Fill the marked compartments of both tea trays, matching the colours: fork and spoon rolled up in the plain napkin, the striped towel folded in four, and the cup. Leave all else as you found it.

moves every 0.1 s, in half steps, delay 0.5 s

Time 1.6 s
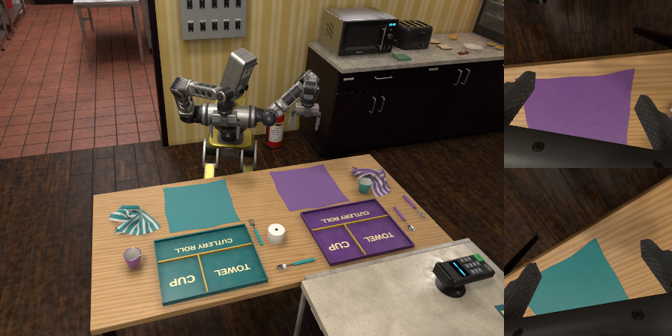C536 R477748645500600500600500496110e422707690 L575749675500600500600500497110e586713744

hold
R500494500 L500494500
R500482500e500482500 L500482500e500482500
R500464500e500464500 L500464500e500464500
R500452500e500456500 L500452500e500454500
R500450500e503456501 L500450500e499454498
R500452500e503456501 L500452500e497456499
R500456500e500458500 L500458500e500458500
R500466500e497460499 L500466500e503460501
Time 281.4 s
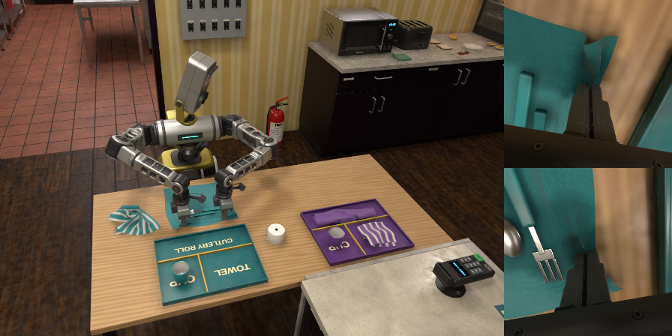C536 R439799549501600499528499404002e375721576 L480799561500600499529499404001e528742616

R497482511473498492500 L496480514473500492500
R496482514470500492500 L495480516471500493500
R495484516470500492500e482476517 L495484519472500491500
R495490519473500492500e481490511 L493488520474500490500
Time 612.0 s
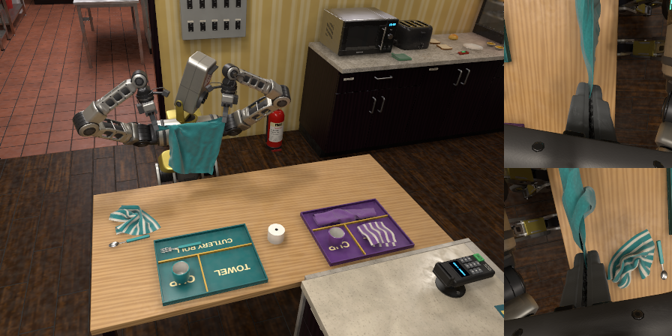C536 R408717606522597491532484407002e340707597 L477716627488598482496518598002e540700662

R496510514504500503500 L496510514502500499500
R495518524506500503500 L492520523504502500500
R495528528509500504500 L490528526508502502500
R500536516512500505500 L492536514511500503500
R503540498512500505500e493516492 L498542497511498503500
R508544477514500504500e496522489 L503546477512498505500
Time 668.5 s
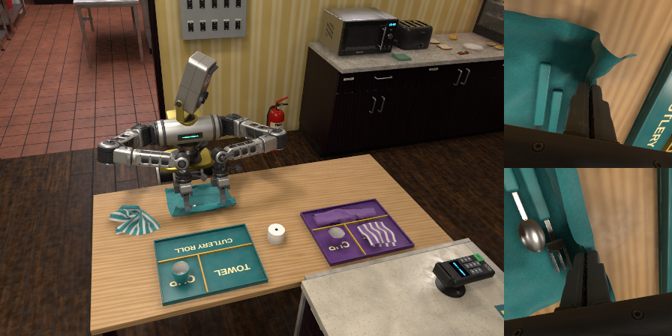C536 R441788564509595471527470409002e365726575 L479789576509595471528469409002e538735625

R494508522486500496500 L494510522485500494500e495500496
R495512519487500498500 L495512519486500496500e495502496
R494514517489500497500 L495514519489500497500
R494514517489500497500e513498499 L494514517489500497500
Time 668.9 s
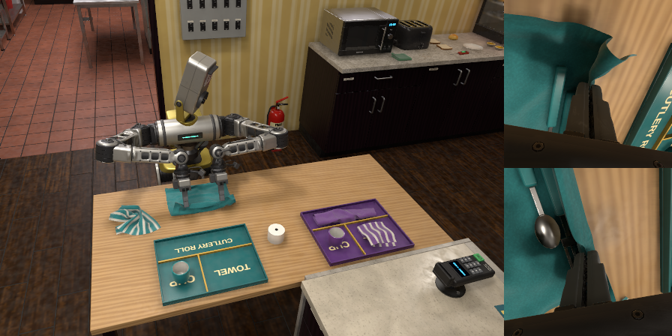C536 R439789569512591460526458413002e363725576 L477789581512591460527458413002e538734626

R495514516489500497500 L495514516491500496500
R497514515489500497500 L497514515491500496500
R497510511 L497510511492500498500
R498506508496500497500 L497506506
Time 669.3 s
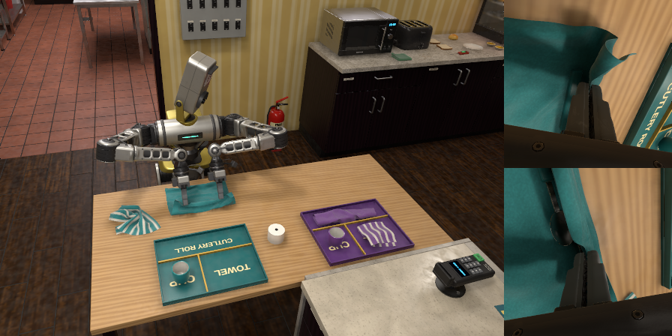C536 R438791574514586451525449418002e365725576 L476791586515586451525448418002e538734626

R499502503497500499500 L499502503
R500500500
hold
R500500500 L500500500498500501500
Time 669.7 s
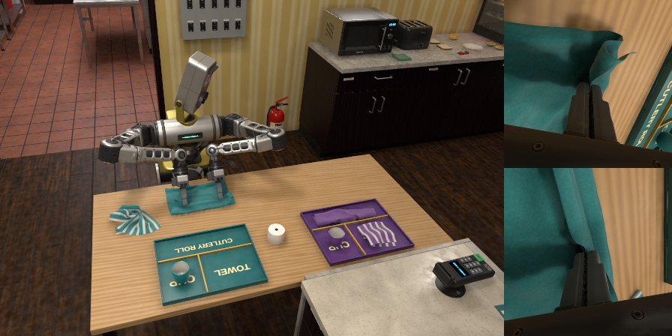C536 R437794577516582445524443421002e367725575 L475794589517581445524442422002e536735624

hold
hold
R500500500500500500514 L500500500500500500514
hold
hold
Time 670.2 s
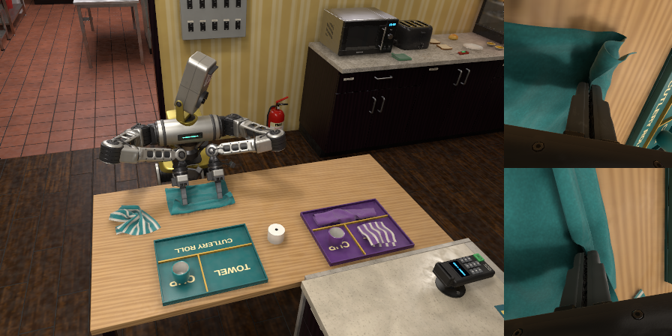C536 R437794577516582444524442422002e368725575 L475794589517581444524442422002e536736624

hold
hold
hold
hold
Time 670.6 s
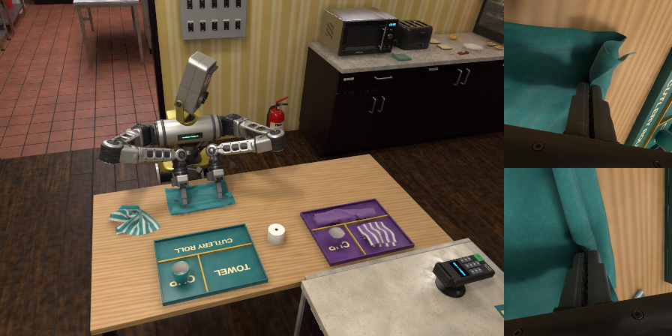C536 R437794577516582444524442422016e368725575 L475794589517581444524441423016e536736624

hold
hold
hold
R498498501 L499496503502500499500
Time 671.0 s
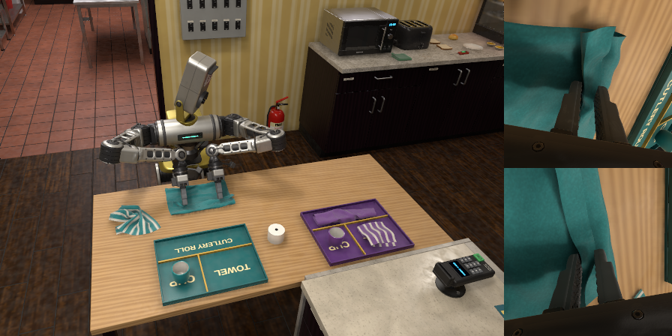C536 R437794577516582444524442422016e368725575 L475794589517581444524441423016e536736624

R497492502503500501500 L499492503504500500500
R493486504505500502500 L498486505505500502500
R492482507508500502500 L498482508508500502500
R491480509514500504500 L494480515514502504500
R491478512519500505506 L495478516519500505506
R493478516525500507500 L495478516525500507500
R493478520528500509500 L495478519530500508500
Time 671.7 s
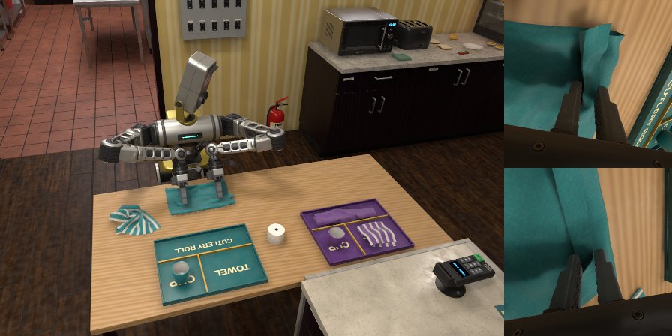C536 R436793577516583446524444421016e366724575 L474793590517582446524443421016e536735624

R492480527530500508500 L491482528533500509500
R489486538530500508500 L488486536530500508500
R484494553530500508500e495496503 L485494552530500508500
R482504565530500508500e498498501 L482502565530500508500
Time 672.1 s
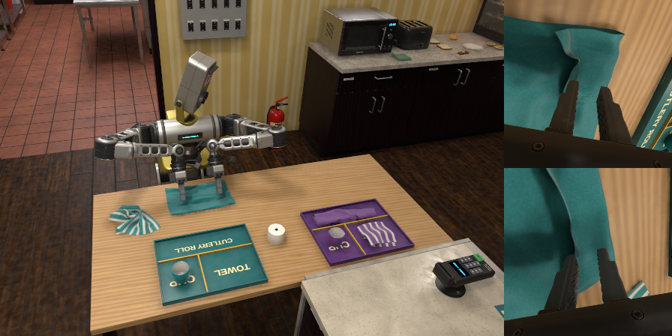C536 R434788580513590458526456414022e362722577 L473788593513590458526456414022e537732626

R480508571528500509500 L479508574527500508500
R479510569525500509506 L479510569525500507506
R485508554519500505500 L484508553519500505500
R490506535513500502500 L490504535514500504500
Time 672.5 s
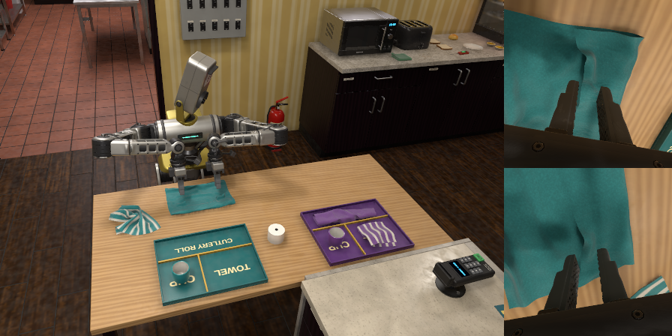C536 R431785589506598479528478407022e360721578 L471785601506598480528479406022e538731627

R495502516506500503500 L495502516
L498502505
R500500500 Le498494501
hold
